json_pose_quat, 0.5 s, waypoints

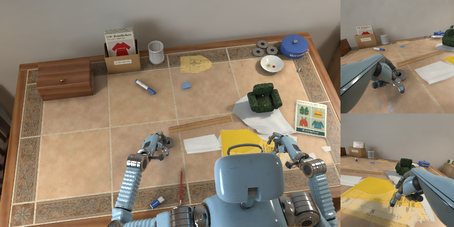R 451 -248 60, 11 54 -84, 99 -9 7, 22, tips 17 57 128, 16 120 127, 7 70 82, -9 63 71, -21 61 62. L 548 213 22, -8 -54 -84, -100 9 4, 22, tips 17 -56 128, 16 -120 128, 7 -69 81, -9 -63 72, -20 -61 63. Camera -344 242 1575, 57 -4 -82, -12 -99 -4
{"right": {"position": [0.451, -0.248, 0.060], "rotation": [0.166, -0.699, -0.655, -0.232], "gripper": 0.022, "thumb": [0.017, 0.057, 0.128], "index": [0.016, 0.120, 0.127], "middle": [0.007, 0.070, 0.082], "ring": [-0.009, 0.063, 0.071], "little": [-0.021, 0.061, 0.062]}, "left": {"position": [0.548, 0.213, 0.022], "rotation": [0.222, 0.650, -0.704, 0.180], "gripper": 0.022, "thumb": [0.017, -0.056, 0.128], "index": [0.016, -0.120, 0.128], "middle": [0.007, -0.069, 0.081], "ring": [-0.009, -0.063, 0.072], "little": [-0.020, -0.061, 0.063]}}

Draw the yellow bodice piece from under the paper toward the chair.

{"right": {"position": [0.452, -0.248, 0.060], "gripper": 0.021, "thumb": [0.017, 0.058, 0.128], "index": [0.016, 0.121, 0.127], "middle": [0.007, 0.069, 0.082], "ring": [-0.010, 0.063, 0.071], "little": [-0.020, 0.061, 0.062]}, "left": {"position": [0.604, 0.243, 0.021], "rotation": [0.220, 0.652, -0.703, 0.180], "gripper": 0.020, "thumb": [0.016, -0.057, 0.128], "index": [0.016, -0.121, 0.127], "middle": [0.007, -0.068, 0.081], "little": [-0.020, -0.061, 0.062]}}
